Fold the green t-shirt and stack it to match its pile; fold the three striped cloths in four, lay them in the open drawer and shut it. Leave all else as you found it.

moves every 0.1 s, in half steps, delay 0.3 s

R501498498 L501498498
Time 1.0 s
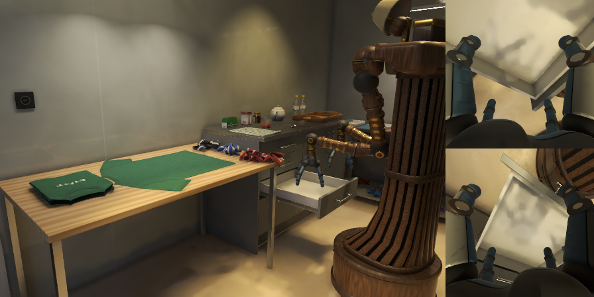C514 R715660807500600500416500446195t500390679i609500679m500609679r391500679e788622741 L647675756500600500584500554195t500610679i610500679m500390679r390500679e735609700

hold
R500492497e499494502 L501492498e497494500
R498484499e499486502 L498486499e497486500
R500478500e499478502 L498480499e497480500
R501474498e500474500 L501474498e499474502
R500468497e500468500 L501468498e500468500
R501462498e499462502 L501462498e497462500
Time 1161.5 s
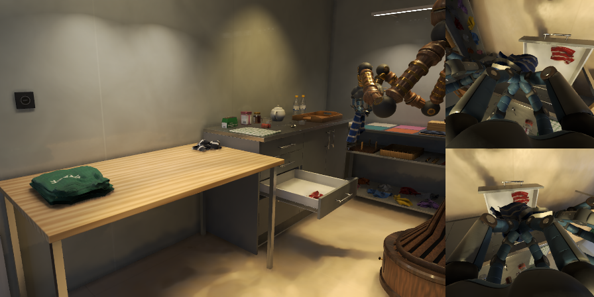C514 R744558779464592483407464502010t500484673i512499671m501514672r489499671e852556779 L725558760516592536504536407006t500513673i511500671m499487672r491503671e703541643

R503528500e497530508 L501528498e497530505
R503534500e498536506 L503534500e496536502
R503542500e499540502 L503542500e499540502
R502548497e501542496 L501546498e503542500
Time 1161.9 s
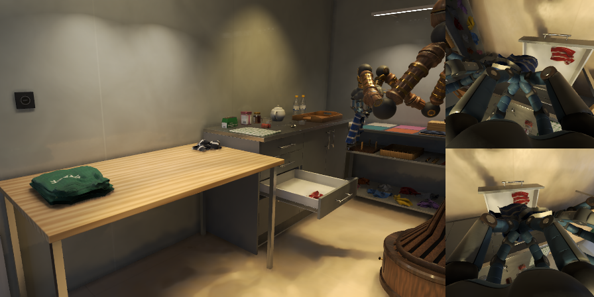C514 R744561779464592483407464502010t500484673i512499671m501514672r489499671e852558778 L725561760516592536504536407006t500513673i511500671m499487672r491503671e703544643

R502548497e502542494 L501548498e504542498
R503544500e501540498 L502544497e503542500
R503540500e499538504 L502540497e499540502
R501538498e498538506 L503538500e498540503
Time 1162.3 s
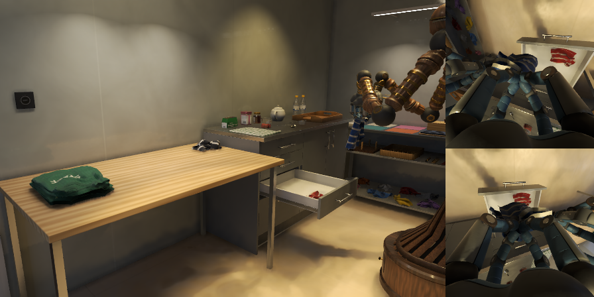C514 R744570779464592483407464502010t500484673i512499671m501514672r489499671e852567778 L725570760516592536504536407006t500513673i511500671m499487672r491503671e704553642

R501538498e498538503 L502538501e498540503
R503536500e499538504 L501538498e498538503
R504538498e499538504 L501538498e499538502
R502538497e499538504 L501536498e499538502
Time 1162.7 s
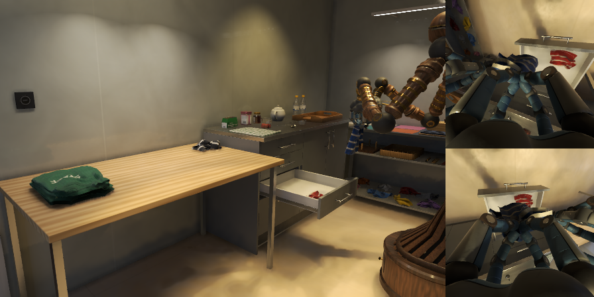C514 R744580779464592483407464502010t500484673i512499671m501514672r489499671e852577777 L725580760516592536504536407006t500513673i511500671m499487672r491503671e704562642

R501536498e498538506 L501536498e498538503
R503538500e498538503 L503540500e499540502
R503540500e499538504 L503540500e499540502
R503540500e500540503 L501540498e499540502
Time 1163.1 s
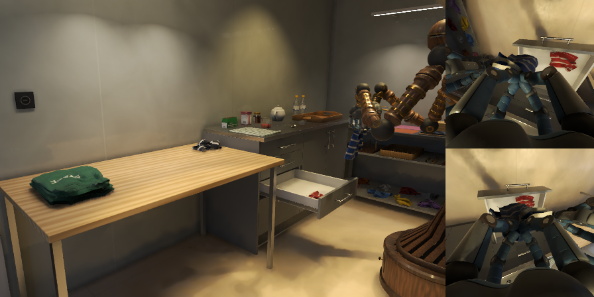C514 R744588779464592483407464502010t500484673i512499671m501514672r489499671e852586777 L725588760516592536504536407006t500513673i511500671m499487672r491503671e704571642

R501538498e498540503 L501538498e498540503
R501540498e498540503 L501538498e499540502
R503538500e498538506 L501536498e498538503
R503538500e499538504 L503538500e499540502
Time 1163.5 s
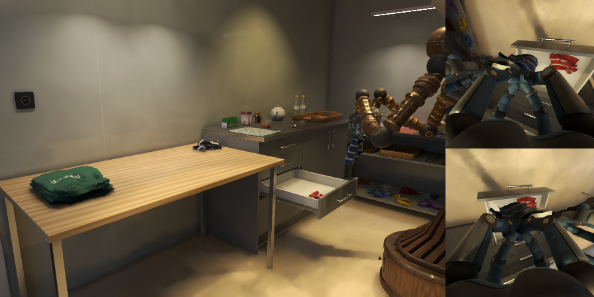C514 R744597779464592483407464502010t500484673i512499671m501514672r489499671e852595777 L725597760516592536504536407006t500513673i511500671m499487672r491503671e704580642

R501540498e499538502 L503540500e499540502
R501540498e499540502 L501540498e500540500
R503538500e499538504 L501540498e499540502
R503536500e498538506 L503538500e498538503
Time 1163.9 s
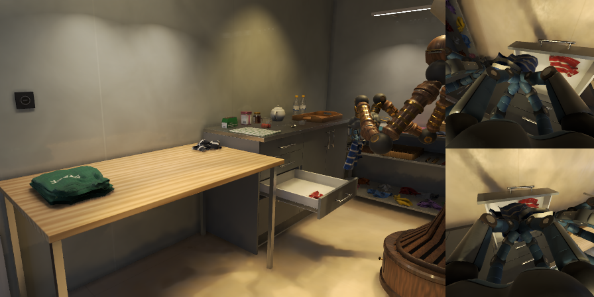C514 R744607779464592483407464502010t500484673i512499671m501514672r489499671e852604777 L725607760516592536504536407006t500513673i511500671m499487672r491503671e704589642

R501538498e499538504 L503538500e498538503
R501540498e499538502 L501538498e499540502
R503538500e499538504 L501536498e499540502
R503538500e499538504 L501538498e499540502
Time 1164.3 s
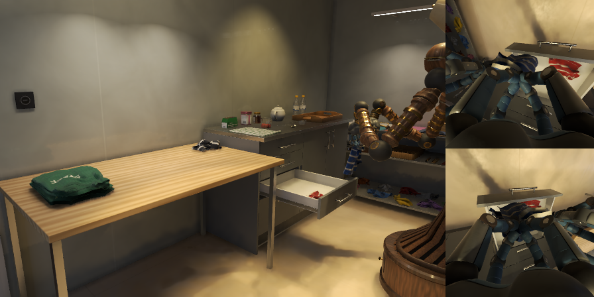C514 R744616779464592483407464502010t500484673i512499671m501514672r489499671e852613777 L725616760516592536504536407006t500513673i511500671m499487672r491503671e704598642

R501538498e498538503 L501540498e499540502
R501536498e498538506 L503536500e498538503
R503528500e496534512 L503528500e494536505
R503520500e495528514 L501520498e493528507
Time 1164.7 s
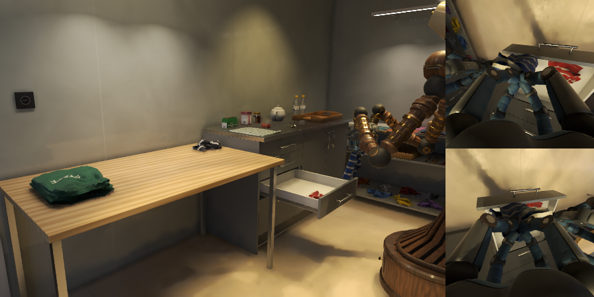C514 R744625779464592483407464502010t500484673i512499671m501514672r489499671e852622777 L725625760516592536504536407006t500513673i511500671m499487672r491503671e704607642

R501514498e497516508 L501512498e497516505
hold
L503500500
hold
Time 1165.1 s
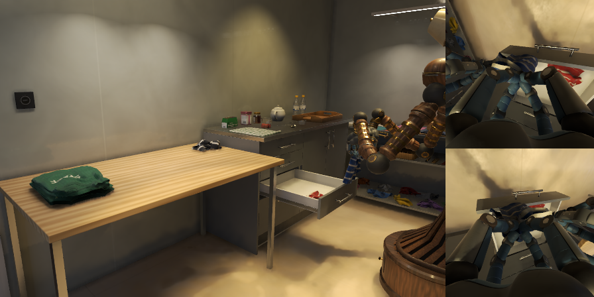C514 R744632779464592483407464502010t500484673i512499671m501514672r489499671e852630779 L725632760516592536504536407006t500513673i511500671m499487672r491503671e703615643

R502500501
hold
hold
hold
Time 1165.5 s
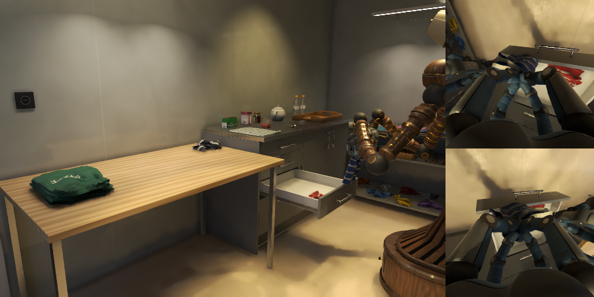C514 R744632779464592483407464502010t500484673i512499671m501514672r489499671e852630779 L725632760516592536504536407006t500513673i511500671m499487672r491503671e703616643

hold
hold
hold
R509504487498500499500e508498506 L509504487498500499500
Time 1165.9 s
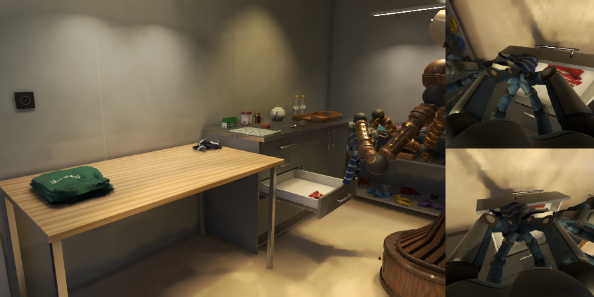C514 R744632779464592483407464502010t500484673i512499671m501514672r489499671e852630779 L725632760516592536504536407006t500513673i511500671m499487672r491503671e703616643

R516506474e519496511 L516508474497500498500
R520506472497498498500e523494516 L518508471497500498500
R520508472496498495500e522490521 L518508471497502498500
R519510474e523488523 L518510471498502496500
R517512476497498498500e525488527 L516512474496500495500e493492475
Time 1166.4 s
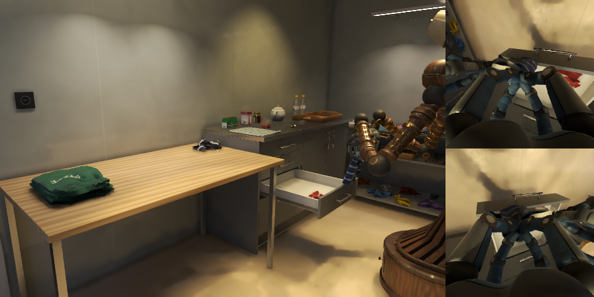C514 R746633776465592482406465502010t500484673i512499671m501514672r489499671e854630780 L727634756517592535505535406006t500513673i511500671m499487672r491503671e704617641

R509522484495498497500e521484532 L507522483495500497500e472478478
R496534495495498497500e516480536 L495534494497502498500e483484483
R491540499495498497500e515478538 L490540497495502497500
R491540499e513478536 L490538497
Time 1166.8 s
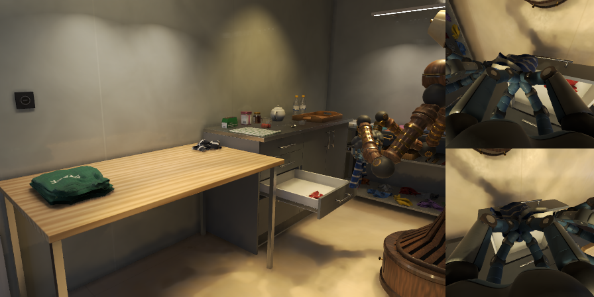C514 R750636770467592480406467502010t500484673i512499671m501514672r489499671e859628784 L731636751520592533505533406006t500513673i511500671m499487672r491503671e706617635

R493538500497500498500e508488520 L491538499498500496500
R493538500497500498500 L491538499498500496500
R487536505497498498500 L487536505497502498500
R482532514495498497500 L482534514495502497500
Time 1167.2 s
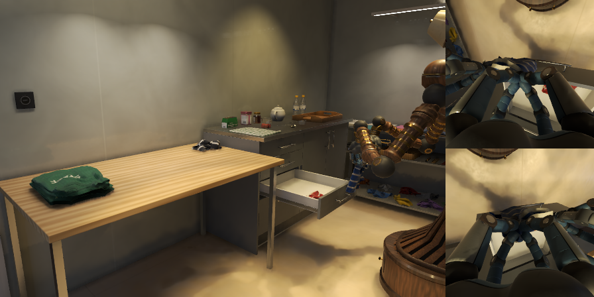C514 R748646770470593477405470502010t500484673i512499671m501514672r489499671e863624792 L728645750522593530505530405006t500513673i511500671m499487672r491503671e705616632

R480532518495498497500 L481532516495500497500
R480532518498500496500 L481532516497500498500
R481530516498500496500 L481532516498500496500
R481530516497498498500 L481530516496500495500
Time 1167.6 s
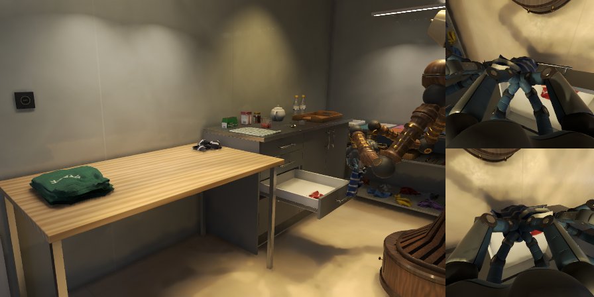C514 R745653772473593474404473502010t500484673i512499671m501514672r488499671e862623793 L726653752525593528505527404006t500513673i511500671m499488672r491503671e705616632

R478526521498498496500 L476526520498500496500
R474522526498500496500 L471522526498502496500
R470520528498500496500 L472522529499502494500
R472520529499498494500 L472520529499500494500
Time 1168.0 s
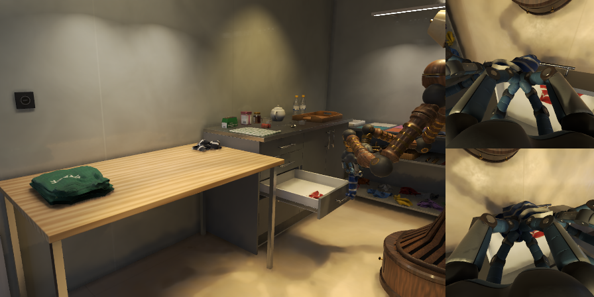C514 R740661776477593471403476502010t500484673i512499671m501514672r488499671e857623794 L720661756529592524505524403006t500513673i511500671m499488672r491503671e705616636

R473520528499498494500 L471520526499500494500e497498535
R473520528499500494500 L471520526499500494500e500500534
R475520524498500496500 L475522524500500497500
R477522523500500497500 L477522523498500499500
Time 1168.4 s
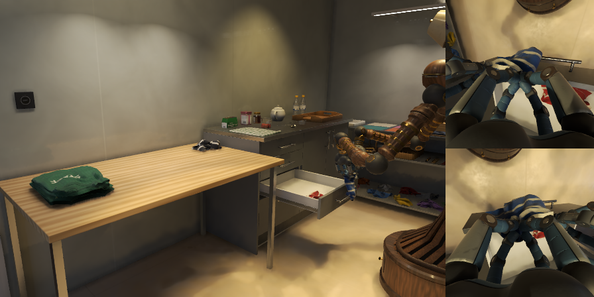C514 R733666783482593469402481501010t500484673i512499671m501514672r488499671e850619799 L714666763534591522505522403006t500513673i511500671m499488672r491503671e702615643

R478522521500500497500 L478522521500500497500
R478522524498500499500 L478522521500500497500
R479522522498500499500 L478522521498500496500
R479522522500500497500e464490502 L479520522
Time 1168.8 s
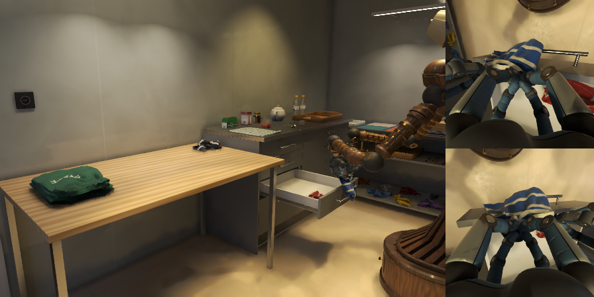C514 R727671788486593467401486501010t500484673i512499671m501514672r488499671e842615803 L708671768538590521505520402006t500513673i511500671m499488672r491503671e701614650

R477522523500500497500 L479522522498500499500
R478522521498500496500 L478522521500500497500
R482526519 L479526519498500496500
R484528516498498499500 L483528517
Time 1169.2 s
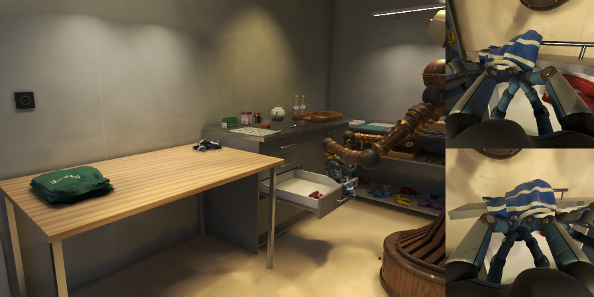C514 R722677793489593465401488501010t500484673i512499671m501514672r488499671e835613804 L703677773540590519505519402006t500513673i511500671m499488672r491503671e698612657

R484528516500498497500 L486528517498500499500
R484528518500500497500 L484530516500500497500
R483530517498500496500 L481530516498500496500
R484530516 L483530517
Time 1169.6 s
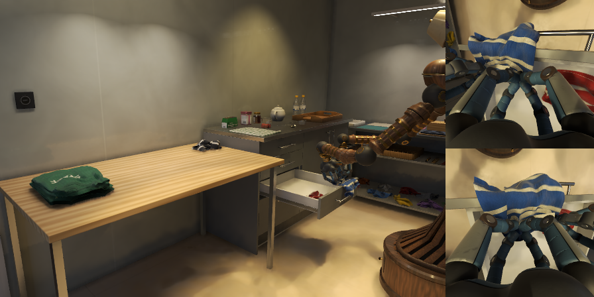C514 R718682797491593464400490500010t500484673i512499671m501514672r488499671e828610805 L699682777543589517505517402006t500513673i511500671m499488672r491503671e697609664

R484528516500500497500 L483528517500500497500
R484528516500500497500 L485528514498502496500
R484528516500500497500 L485526514
R486526517500500497500 L485526514500500500500
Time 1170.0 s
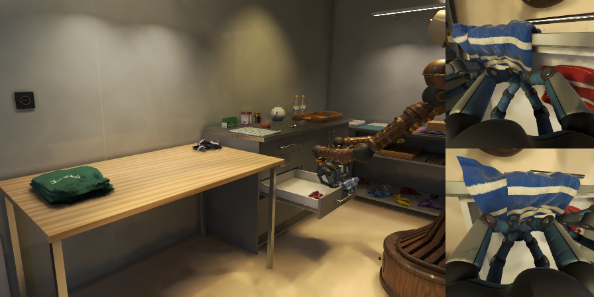C514 R714690801495592462400494500010t500484673i512499671m501514672r488499671e819607805 L694690782546587516505515401006t500513673i511500671m499488672r491503671e697607673

R487524515 L485526514500500497500
R487524515501498498500 L487524515
R486526517500498497500 L484524516498500499500
R485524514500500497500 L485524514
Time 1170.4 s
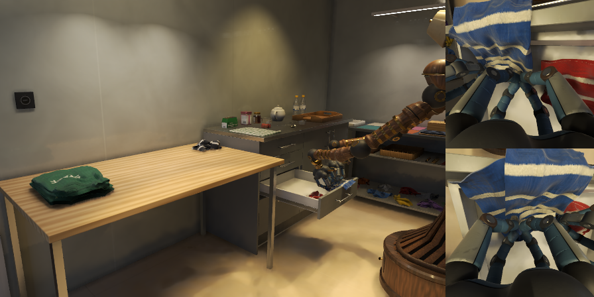C514 R710697805497592461400497500010t500484673i512499671m500514672r488499671e809603804 L691697785549586514504514401006t500513673i511500671m499488672r491503671e697604682

R493512507 L494514508500498500500
hold
hold
hold
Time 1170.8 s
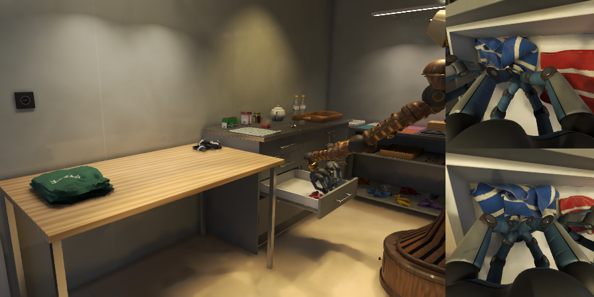C514 R707702808499591459400499499010t500484673i512499671m500514672r488499671e797597800 L688702788550585513504513401006t500513673i511500671m499488672r491503671e699599695

hold
hold
L501496496
hold
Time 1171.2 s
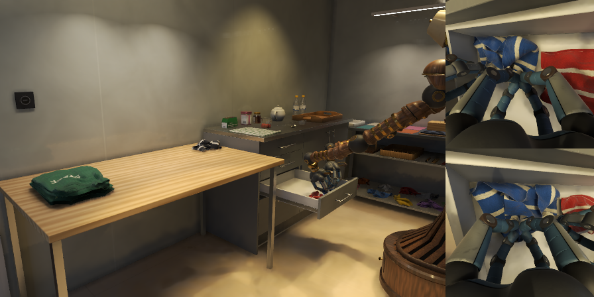C514 R707703808499592460400499499010t500484673i512499671m500514672r488499671e797597800 L687703788550585514505513401006t500513673i511500671m499488672r491503671e700599696

hold
hold
R501474498497500500500 L500474497497502500500
R498450499 L500450497494502501500e480484493
R500442500496500502500 L500442497
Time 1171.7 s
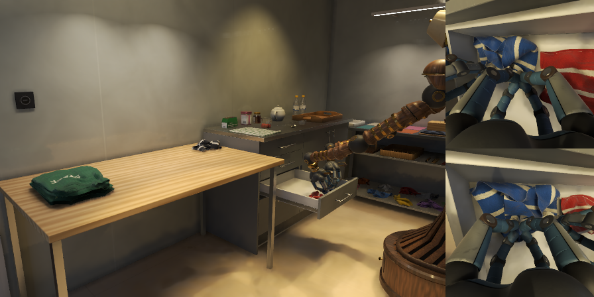C514 R707703808499592460400499499010t500484673i512499671m500514672r488499671e797597800 L687702788550586514505513401006t500513673i511500671m499488672r491503671e699599695

R500446497493500503500e506486519 L500444497496502499500
R500446497493500500500e500482517 L498444499494502501500
R500444500493500500500e500484514 L498444499494502501500
R502442497 L501444496
